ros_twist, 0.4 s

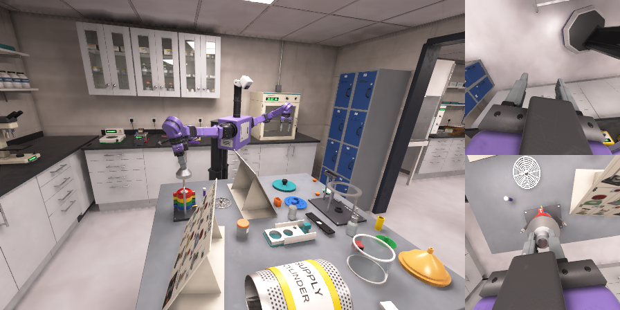R 99 -769 272, 16 13 -98, 63 -77 0, 25. L 400 330 312, 0 0 -100, -94 -34 0, 58. Base. Camera 705 -1506 646, -39 86 -32, 91 42 4

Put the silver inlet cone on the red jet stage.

right_twist: {linear: {x: -0.008, y: 0.000, z: -0.116}, angular: {x: 0.00, y: 0.00, z: 0.00}}
right_gripper: {position: 0.020}
left_twist: {linear: {x: 0.000, y: 0.000, z: 0.000}, angular: {x: 0.00, y: 0.00, z: 0.00}}
left_gripper: {position: 0.058}
cmd_vel: {linear: {x: 0.000, y: 0.000}, angular: {z: 0.000}}
